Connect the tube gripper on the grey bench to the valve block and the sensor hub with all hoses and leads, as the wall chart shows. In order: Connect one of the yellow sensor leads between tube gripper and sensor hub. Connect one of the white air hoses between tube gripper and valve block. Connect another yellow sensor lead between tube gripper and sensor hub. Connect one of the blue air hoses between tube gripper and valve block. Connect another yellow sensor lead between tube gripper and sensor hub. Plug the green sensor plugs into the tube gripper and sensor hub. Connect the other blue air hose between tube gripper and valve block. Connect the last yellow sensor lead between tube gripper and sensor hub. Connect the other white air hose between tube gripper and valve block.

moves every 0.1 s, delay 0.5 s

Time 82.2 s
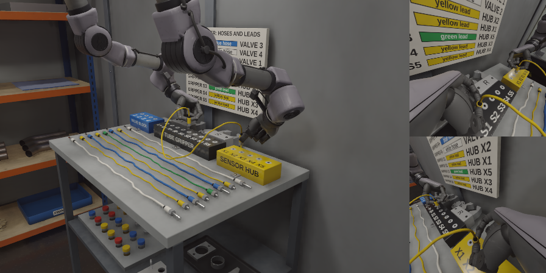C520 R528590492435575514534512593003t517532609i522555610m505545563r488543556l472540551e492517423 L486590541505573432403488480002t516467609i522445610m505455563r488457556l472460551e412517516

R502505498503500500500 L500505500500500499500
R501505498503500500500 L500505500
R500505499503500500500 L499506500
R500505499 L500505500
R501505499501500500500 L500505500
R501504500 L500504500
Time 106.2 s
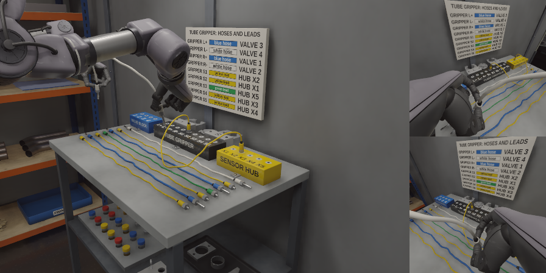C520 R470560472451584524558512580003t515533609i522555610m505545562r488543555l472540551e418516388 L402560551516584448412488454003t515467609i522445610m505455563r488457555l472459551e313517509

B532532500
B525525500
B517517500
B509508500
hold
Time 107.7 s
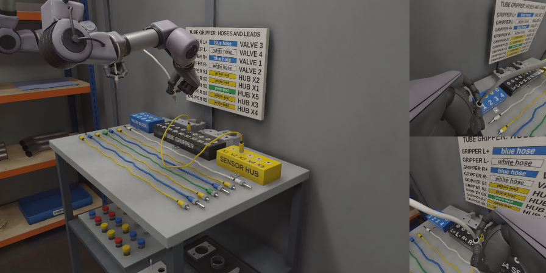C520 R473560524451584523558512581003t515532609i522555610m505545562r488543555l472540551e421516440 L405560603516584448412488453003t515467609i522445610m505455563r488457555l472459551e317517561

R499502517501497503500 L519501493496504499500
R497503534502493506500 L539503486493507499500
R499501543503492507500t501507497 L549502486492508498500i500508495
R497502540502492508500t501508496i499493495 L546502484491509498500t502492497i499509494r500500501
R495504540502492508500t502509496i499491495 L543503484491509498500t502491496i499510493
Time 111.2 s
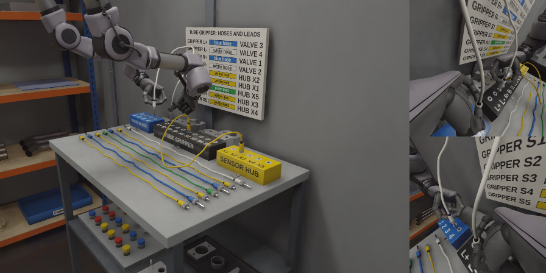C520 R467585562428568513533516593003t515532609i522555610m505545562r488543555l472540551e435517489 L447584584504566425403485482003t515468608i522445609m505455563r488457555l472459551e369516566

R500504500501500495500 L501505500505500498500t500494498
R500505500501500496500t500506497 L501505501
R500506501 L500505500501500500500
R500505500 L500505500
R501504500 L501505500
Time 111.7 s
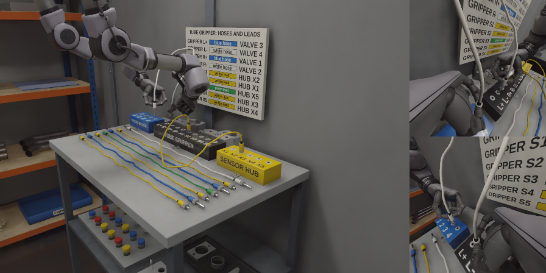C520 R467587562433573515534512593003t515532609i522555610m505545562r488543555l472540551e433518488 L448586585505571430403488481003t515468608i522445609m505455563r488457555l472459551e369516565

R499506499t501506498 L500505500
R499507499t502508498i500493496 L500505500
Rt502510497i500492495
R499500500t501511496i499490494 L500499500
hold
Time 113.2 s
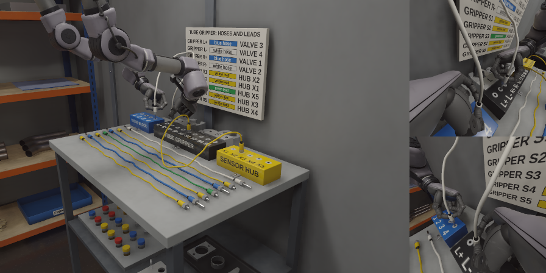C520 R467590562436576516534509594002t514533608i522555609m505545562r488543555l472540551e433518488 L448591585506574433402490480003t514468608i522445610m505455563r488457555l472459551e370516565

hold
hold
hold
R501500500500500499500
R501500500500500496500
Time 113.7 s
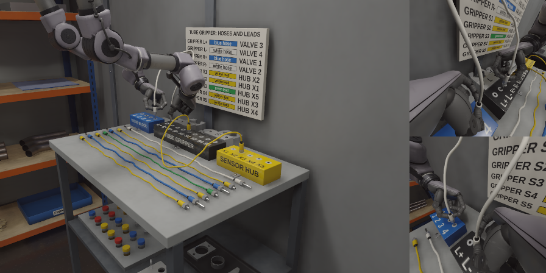C520 R467588562441580513535511593003t514533608i522555609m505545562r488543555l472540551e428519488 L448591585506574433402490480003t514468608i522445610m505455563r488457555l472459551e370516565

R501501500500500494500
R500502500499500494500
R501502500499500495500
R501503500
R500505500
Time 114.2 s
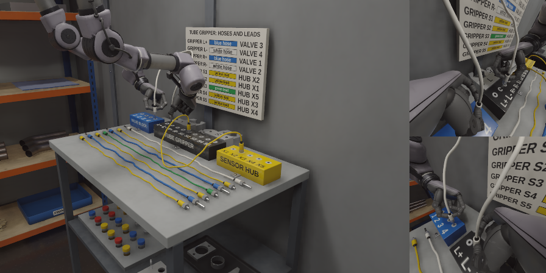C520 R467588562443581513535510593003t514533608i522555609m505545562r488543555l472540551e428519488 L448591585506574433402490480003t514468608i522445610m505455563r488457555l472459551e370516565

R500505500
R500504500
R500504500
R500504500
hold
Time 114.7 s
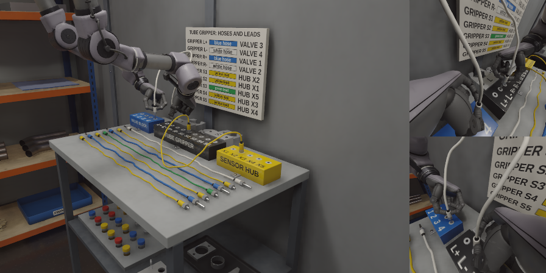C520 R468590562449585512536508593003t514533608i522555609m505545562r488543555l472540551e425519488 L448591585506574433402490480003t514468608i522445610m505455563r488457555l472459551e370516565

R500501500
hold
hold
Rt502507497i500493496m500500501r500500501 Lt502492497i499508495r500500501
R500503500t502512495i499489493l500500501 L500502500t503488495i499511492m500500501l500501501
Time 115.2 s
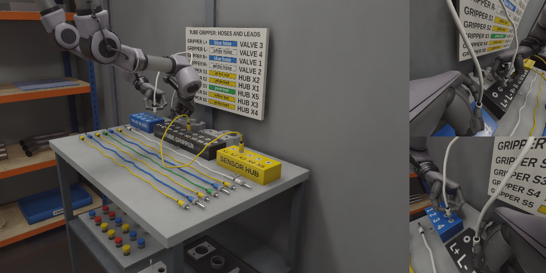C520 R468592562449585512536508593003t514533608i522555609m505545562r488543555l472540551e426519489 L448591585506574433402490480003t514468608i522445610m505455563r488457555l472459551e370516565

R500505500t503514494i499487492 L500505500t503485494i499513491
R500506499t503516493i499486491 L500506500i499514491
R499507499t504519491i499484489 L499507499t504482492i499517489m500500499l500499500
R499508499t504522488i499481486l500500499 L499508499t504479489i499519486
R499508499t504524486i498479484m500500499r500500499 L498509499t504476487i498521484
R499508499t505527484i498477481 L499507500t506473485i498523481
R498510499t505529482i498475479 L498508499t506471482i498525478l500500499
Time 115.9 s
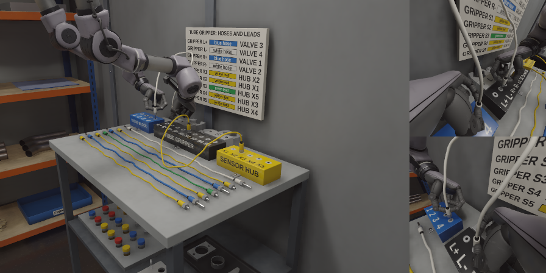C520 R468593562449585512536508593002t514533608i522555609m505545563r488543556l472540551e426519489 L448591585506574432402490481003t514468608i522445609m505455563r488457556l472460551e370516565

R498511498t506529482 L498510498t506469481
R497512498 L498512498
R497512498 L498512498
R497510498 L498510498
R497510498 L498509498
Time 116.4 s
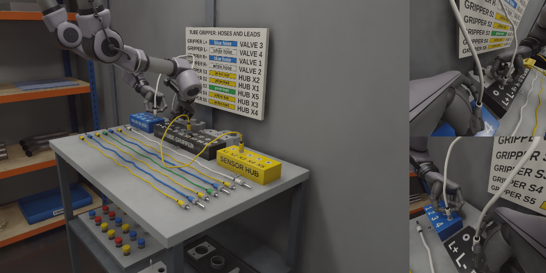C520 R468595562449585512536508593003t515532608i522555609m505545563r488543556l472540551e427518489 L448594585506573432402490481003t514468608i522446609m505455562r488457556l472459551e371515567

R497511498 L498509498
hold
hold
hold
R497508498t504526486i498478483 L498507498t506473485i498523481
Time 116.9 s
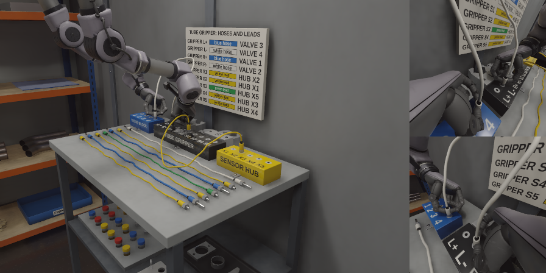C520 R468598562449585512536508593003t515533608i522555609m505545562r488543555l472540551e428518490 L448597584506574433402490480002t513467608i522445610m505455562r488457556l472459550e373514568

R497506498t504523489i499480486 L498505499t505476488i498521484
R498505498t503521490i499482488 L498503499t505478489i499519486
R498503499t503520491i499483489 L499501500t505480490i499518487
R499501499t503519492i499484490 L499499500t505481491i499517488
R499499499t503518492i499485490 L500497500i499516489
Rt503517492 Lt504484493i499514490
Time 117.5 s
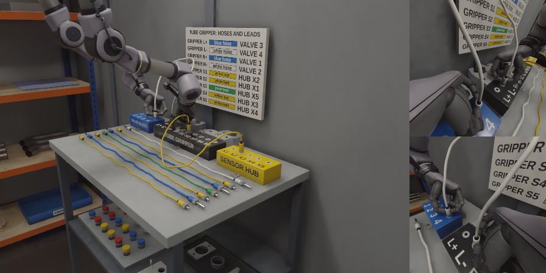C520 R468598562449585512536508593003t515532607i522555609m505545562r488543555l472540551e429518490 L448597584506574433402490480002t514468608i522446610m505455562r488457556l472459550e373514568

Rt502514493i499487491 Lt504488494i499512491r500500499
Rt503515493i499486491 Lt505486493i499514490
Rt503515492i499486490 Lt505485493i499515490
R500500500 Lt505484492i499515489
hold
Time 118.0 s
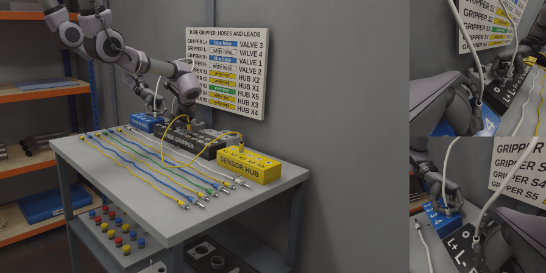C520 R468598562449585512536508593002t515533608i522555610m505545562r488543555l472540551e428518490 L448597584505574433403489480002t513467608i522445610m505455562r488457556l472459550e372515568

hold
hold
hold
hold
hold
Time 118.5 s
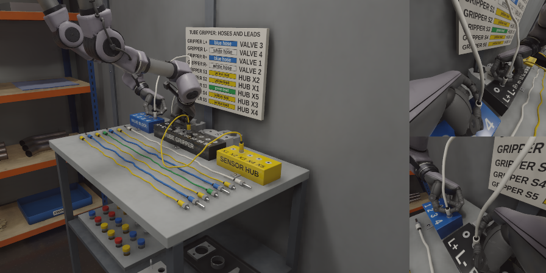C520 R468597562449585512536508593002t515533608i522555610m505545562r488543555l472540551e428518490 L448596584506574433402489480002t513467608i522445610m505455562r488457555l472459550e372515568

L500500500
hold
hold
hold
hold
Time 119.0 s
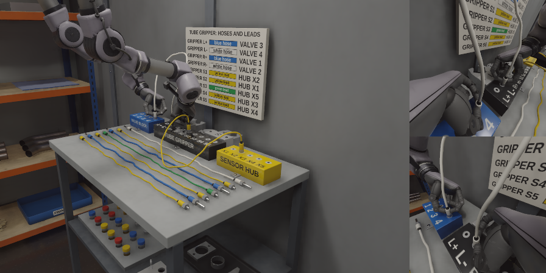C520 R468597562449585512536508593002t515533608i522555610m505545562r488543555l472540551e428518490 L448596584506574433403490480002t513467608i522445610m505455562r488457555l472459550e372515568

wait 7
Rt503513494i499488492 Lt505487494i499513491
Rt501505498i499495497 Lt502494498i499506497
Rt500499500i500501500 Lt500501500i500500501
Li500499500
Rt500499500i500501500 Lt500501500
Rt500499500i500501500 Lt500501500i500499499
Rt500497500i500502500 Lt500502499i500498499
Rt501493501i501508500m500499502r500499502l500499502 Lt501506500i501493499m500501502r500501502l500501502
Rt501493500i501509500m500499506r500498506l500499504 Lt502508500i501490499m500501507r500502506l501502505
Rt501497500m500500507r500497506l500499505 Lt502505500i501492500m500502507r500503507l501503505
Rt500501500m500500506r500498506l500499505 Lt502500500m500501507r500502506l500502505
Rm500500506r500499505l500499504 Lt501498500i500499500m500500505r500500505l500500504
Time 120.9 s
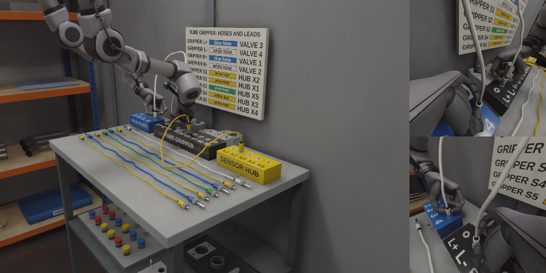C520 R468597562449585512536508593005t514531608i522557610m505545562r488543555l472540551e428518490 L448596584506574433402490480005t512469609i522443610m505455562r488457555l472459550e372515568

Rl500499503 L500499500l500500503
R504490499 L500489505r500500502
R509478498m500500501l500500501 L499477510m500500501
R512471496500501500500 L498470513
R512469494500501501500 L497468513500499500500
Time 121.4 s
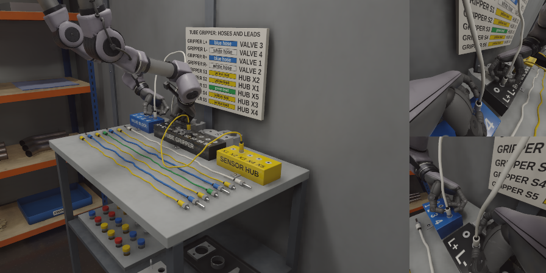C520 R468597562449585512536508593015t515526609i523567610m505544570r489540563l473538557e428518490 L448596584506574433402490480015t515475608i523433610m505457571r489460563l473463557e372515568

R513466489500501502500 L491466513501498501500
R513462482500503504500 L484464514501497501500
R512461475500504505500 L477462515501496502500
R510462472500505505500 L474463515502496502500
R510463469499506504500 L471464515504495502500
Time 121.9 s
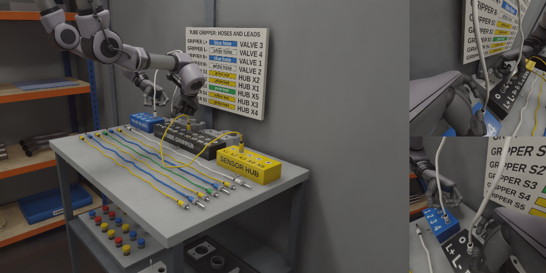C520 R471588561449585512537508593014t515527609i523567610m505544574r489540566l473538559e427519488 L447586589506574433403490480014t515474608i523433610m505457574r489460566l473463559e369516566

R509467467498507502500t500499500i500501500 L468467515506493503500t500501500i500499500
R506474466497508497500t500495500i500504500 L465474514509492504500t500505500i500495500
R502483467495508493500t501492500i501508500 L465483511511492505500t501508500i501492500
R499493469494508490500t500490501i501510501 L467492508513492505500t500510501i501490501
R498499473494508487500t500492501 L470499506515492505500
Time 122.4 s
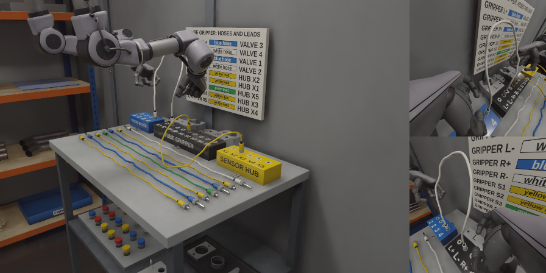C520 R478566549445582516543511590014t515527609i523567610m505544574r489540566l473538559e429520474 L437566597509577437405488472014t515474608i523433610m505457574r489460566l473463559e356520562

R497503476493508486500 L471503504515492505500t500504501
R497504476493508486500 L472504505515492505500
R497504477493508486500 L472504505515492505500
R496504476493508486500 L472504504515492505500
R496504477493508486500 L472504504515493505500
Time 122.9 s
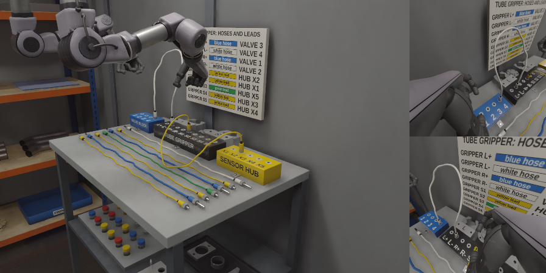C520 R481556531458589517558512581028t515517609i524576611m505544574r489540566l473538559e425520455 L418556604511589457411489455028t515483609i524423610m505457574r489460566l473463559e339521557

R497504476492508486500 L473505504515493505500
R496505476492508486500 L472505504516492505500
R496505477493507486500 L474505504515492505500
R497504484495505490500 L482503502510495504500
R499502494 L493502501504498502500
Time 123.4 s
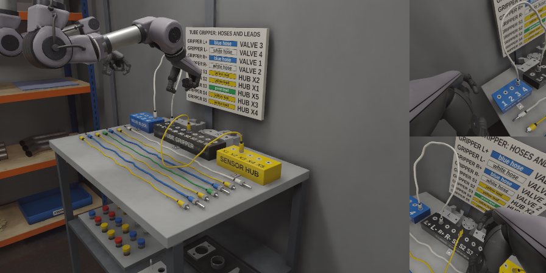C520 R480558518485598510571504570032t515514610i524578611m505544574r489540566l473538559e406519450 L402558608507599484420496440032t516486609i524421611m505457574r489460566l473463559e329520541

hold
R500500500499500499500
hold
hold
hold
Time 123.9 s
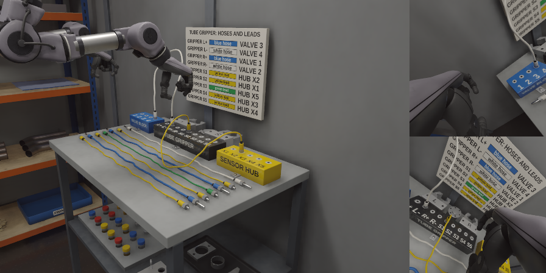C520 R479560507507600499579495561032t515514610i524578611m505544574r489540566l473538559e389514450 L390559610500600507428505431032t516486609i524421611m505457574r489460566l473463559e324515527

hold
hold
L500501501
hold
hold
hold
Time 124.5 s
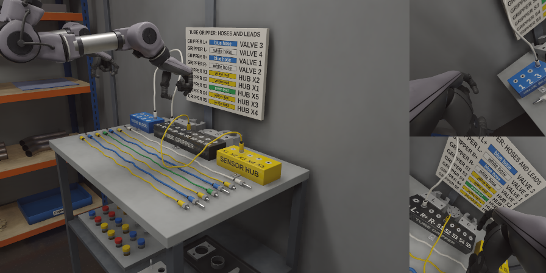C520 R479560507508600498579495561032t515514610i524578611m505544574r489540566l473538559e388514451 L390560611500600508428505431032t516486609i524421611m505457574r489460566l473463559e324515526

B499499500
B494493500
B486483499
B478473498
B472465498
B467459498
B463455498
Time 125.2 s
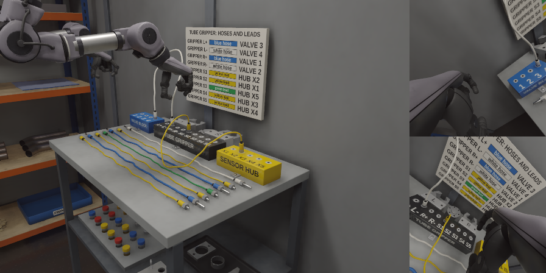C520 R479560506508600498579495561032t515514610i524578611m505544574r489540566l473538559e388514451 L390560611500600508428505431032t516486609i524421611m505457574r489460566l473463559e324515527

B460452498
B461452498
B462453498
R501500500 L500500499 B466458498
B471464498
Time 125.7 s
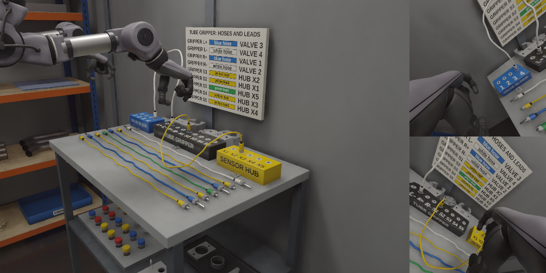C520 R480560483508600498580495560032t515514610i524578611m505544574r489540566l473538559e388514431 L392560588500600508428505431032t516486609i524421611m505457574r489460566l473463559e325515507

B477472499
R500500500 B484481499
B492490499
hold
hold
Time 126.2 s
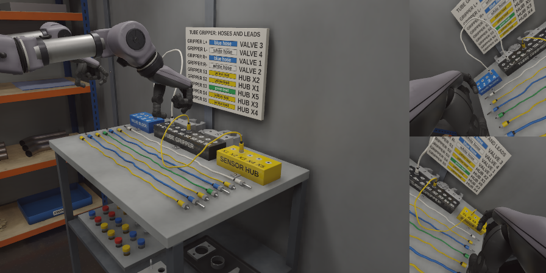C520 R481560449508600498580495559032t515514610i524578611m505544574r489540566l473538559e389514397 L393560555500600508427505432032t516486609i524421611m505457574r489460566l473463559e326515474

hold
hold
hold
R500501499499500499500 L498501501501500501500
R501509492494500496500t500497504i500504505 L491509503505500505500t500503504i500497505
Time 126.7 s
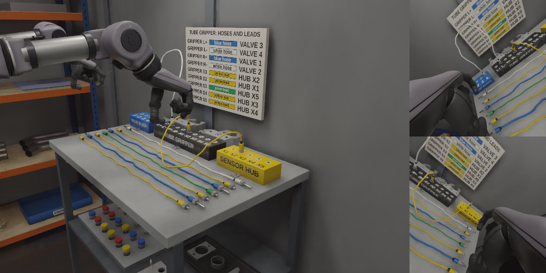C520 R482560440508600498580495559032t515514610i524578611m505544574r489540566l473538559e389514385 L394560545500600508427505432032t516486609i524421611m505457574r489460566l473463559e326515462

R502517484489500492500t500493510i501508510 L482517505510499510500t500507510i501493510
R502521480487500490500t500491512i501509512 L478521505512498512500t500508512i501492512
R502521481486501490500 L479521505512498512500
R502520483486501490500 L480521504512499512500
R500521485486501490500 L481521502513499512500t500501501i500500501
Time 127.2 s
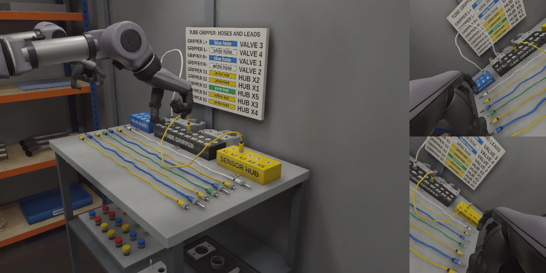C520 R482561439510599496580494559032t515514610i524578611m505544574r489540566l473538559e389514386 L393560546498600510427505432032t515486610i524421611m505457574r489460566l473463559e326515462

R497522486486500490500 L483522500513499512500t500501501
R496521488486500490500 L485522499512499512500
R496522489486500490500 L485522498512499512500
R496521490487500490500 L486521497512499512500
R495522490486500490500 L486522497512499512500
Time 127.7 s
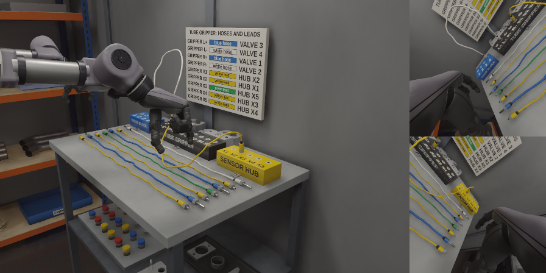C520 R484572428527592471580495560047t515505623i524589624m505544574r489540566l473538559e385513386 L381572549476592530428504431045t515494623i524412624m505457574r489460566l473463559e325513458

R495520491487500491500 L488520497511499511500
R498512495493500495500 L493512499507500506500
R500504498498500498500 L498504500503500502500
hold
hold
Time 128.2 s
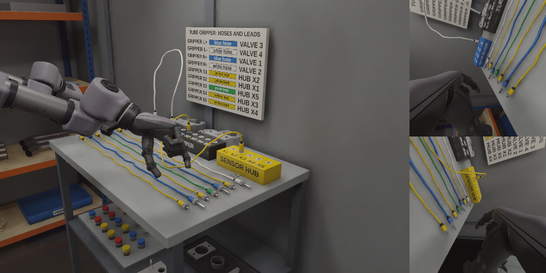C520 R482583421542575449580496560047t515504623i524589624m505544574r489540566l473538559e385513385 L372583549455575549429503430046t515495624i524412624m505457574r489460566l473463559e322513458

R500519509 L509519497499500500500
R500536517 L518537495
R501534515500500500500 L517535498
R500527508 L509527499
R499522502500500501500 L502521498
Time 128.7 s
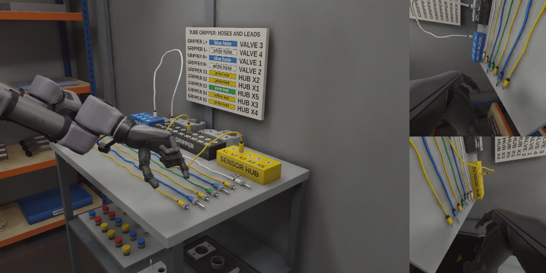C520 R481587419547567442580496560047t515504623i524589624m505544574r489540566l473538559e388514386 L369587549449566555429504430046t515495624i524412624m505457574r489460566l473463559e323514461

R500516500 L500515499
R497511498 L498511498
R494508496 L495508496
R492504494 L492504493
R491500492t500502498i500498497 L491501492t500499498i500502498
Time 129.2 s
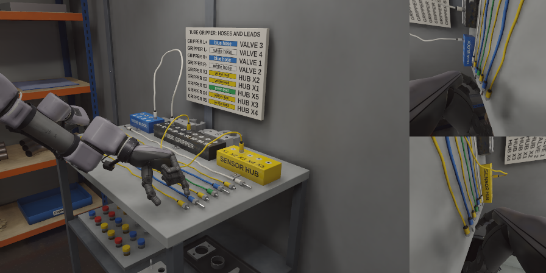C520 R481602424547566442580497560047t515504623i524589624m505544574r489540566l473538559e396518393 L375603547449566555429503430046t515495623i524412624m505457574r489460566l473463559e331518468

R492497493t500505493i500495493 L492497493t500496493i500505493
R496495496t500508489i499492489 L495495496t500493489i500508489
R500496499501501498500t500510488i499491488 L499496500501499498500t500491487i500509488
R503499501502502497500t500510493i499491493 L502498503502498497500t500490492i500505496
R505500503502502497500t500510496i499491497 L503500505503498497500t500490496i500495504
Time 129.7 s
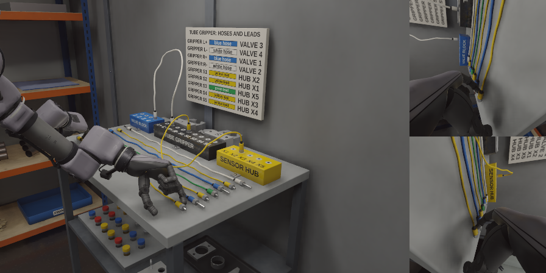C520 R479607422547567442580497560047t515505623i524588624m505544574r489540566l473538559e398519393 L373607545449567554429503430046t515495623i524412624m505457574r489460566l473463559e332518470

R505500503502502497500t500506499i500498499 L504501505503498497500t500493500i500497503
R504501502503502496500t501504499i500495499m500500499r500500499l500500499 L503501504503498497500t500498499i499507494m500500499r500500499
R505501502503502496500t500499500i500498500m500500501r500500501l500500501 L503501504503498498500t500501500i500501498m500500501r500500501
R505500502502502497500t500501500i500495500r500500501l500500501 L503500504503498498500t500498500i500500497m500500501
R505500502502502497500t500502500m500500501 L503500505503499497500t500498500i500502499r500500501
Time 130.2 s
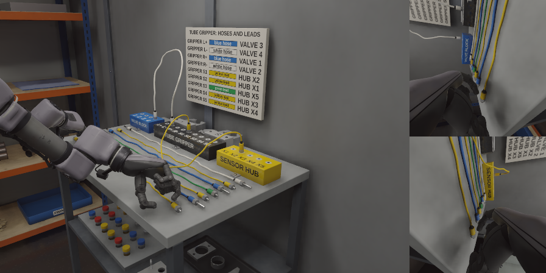C520 R478606421547566442581494559026t515518609i523574610m505544574r489540566l473538559e396518391 L371605544450567555430506429028t515482609i524423612m505457574r489460566l473463559e330518468

R505501502503502497500t500502499m500500499 L502501504503499497500t500498500i499508498
R505501502502502497500t500508498i499493497m500500497r500500498l500500498 L503501504503498497500t500498500i499509499
R505500502502502496500t500501500i500500501m500500499r500501500l500500499 L504501505503498497500
R504501502502501497500t500502500i500498500r500500499 L503501504503498497500
R502501502501501498500t500498501i501504501m500500502r500500501l500500501 L501500502
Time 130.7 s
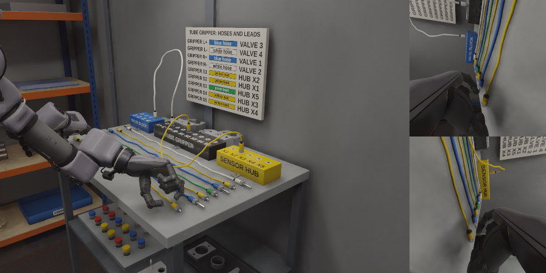C520 R480606423550566443582486555018t516523608i523568609m505544575r489540566l473538560e399519393 L373606547451566557433514427023t516477609i524423611m505457575r489460567l473463559e332519471

R501500501m500500501 Lt500500499i500504499m500500499r500500499
Ri500502501 Lt500494497i499509496m500500497r500500497l500499498
Lt500501500i500499500m500500499r500500499l500500501
L500500500500499500500t500501501m500500501r500500501l500500501
R500502500501505500500 L500502500500495500500
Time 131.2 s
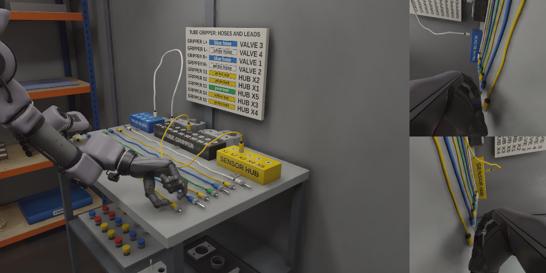C520 R483606424552565445583478552012t516527608i522564609m505544573r489540565l473538559e403520395 L375606549453566559437522426015t516475609i523432610m505457575r489460567l473463559e335520474

R500505501501510500500 L500504500500490501500
R501506503500509500500 L501506501500491501500
R501508502500507500500 L501508500500494500500
R500509500 L499509499
R500508500 L500508500
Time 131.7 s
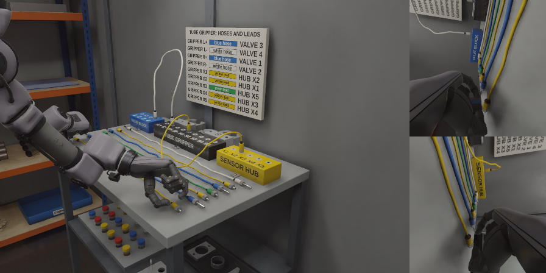C520 R483606424551565444583478551014t516526608i523567610m505544574r489540566l473538560e403520396 L375606549452566558438522425014t516474608i523433609m505457574r489460566l473462559e335520474

hold
R500502500 L500502500
Rt501499501
Rt502503501i500496500 Lt501496500i500503500
Rt502505501i500495500 Lt501495500i499504500
